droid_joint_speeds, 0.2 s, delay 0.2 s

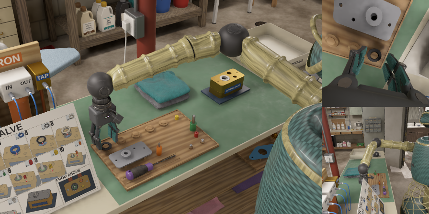R joints 103 2 76 81 105 79 -103, 731 244 57, 0 0 -100, 3 100 0, 55. Torso joints 522. Base. Camera -243 816 1043, 61 -52 -60, -63 -77 3

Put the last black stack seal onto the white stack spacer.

[-0.04, 0.01, -0.03, 0.01, -0.03, -0.03, 0.00, 0.51, 0.000, 0.000, 0.000, 0.00]
